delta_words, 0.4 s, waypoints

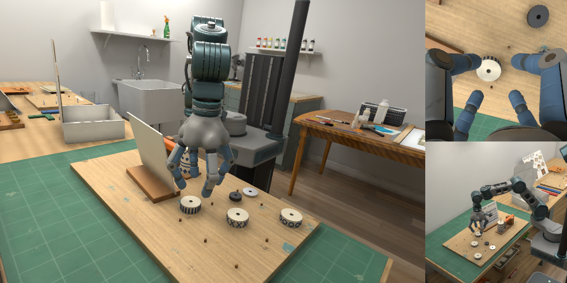R -1 280 496, 1 100 1, 36 1 -93, 64, tips 0 -41 158, 42 0 157, 0 42 158, -42 0 157. Base. Camera 374, 3 34 94, 100 -10 0

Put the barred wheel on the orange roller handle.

R left 17 down 25 near 4 tipnear 1 open 1i500500500m500500500r500500500 B500500500
